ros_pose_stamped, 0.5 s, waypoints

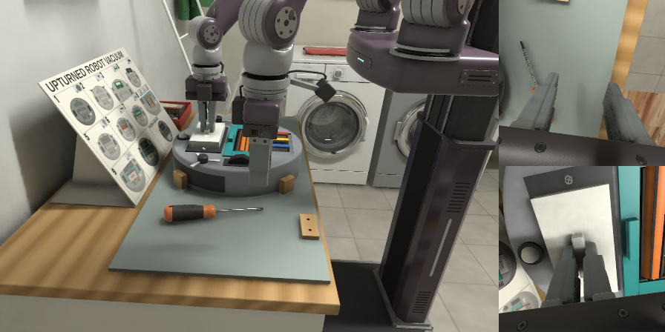R 514 102 115, 0 1 -100, -100 1 0, 11. L 381 432 172, 1 0 -100, 10 99 0, 52. Base. Camera 389 937 436, 2 -89 -46, -100 -4 3
right_pose: {position: {x: 0.5141, y: 0.1018, z: 0.1145}, orientation: {x: -0.703, y: 0.711, z: 0.003, w: 0.002}}
right_gripper: {position: 0.0110}
left_pose: {position: {x: 0.3812, y: 0.4320, z: 0.1717}, orientation: {x: 0.050, y: 0.999, z: -0.001, w: 0.003}}
left_gripper: {position: 0.0518}
base: {forward: 0.0000, left: 0.0000, turn_left: 0.000}

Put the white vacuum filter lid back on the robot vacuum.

right_pose: {position: {x: 0.4373, y: 0.1036, z: 0.1540}, orientation: {x: -0.703, y: 0.711, z: 0.003, w: 0.002}}
right_gripper: {position: 0.0000}
left_pose: {position: {x: 0.3809, y: 0.4320, z: 0.1718}, orientation: {x: 0.050, y: 0.999, z: 0.000, w: 0.004}}
base: {forward: 0.0000, left: -0.0001, turn_left: 0.000}
